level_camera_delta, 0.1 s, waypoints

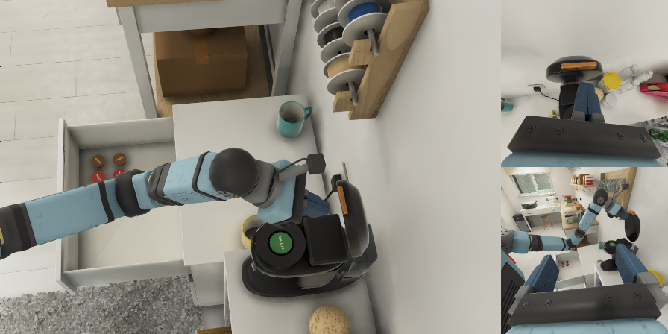R -120 797 -55, 10 7 99, 99 -12 -10, 94. L 149 877 331, 82 56 -11, -14 1 -99, 0. Camera 1515, 4 91 42, 100 -4 0

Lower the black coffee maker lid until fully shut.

R500500500 L511475501500506500500
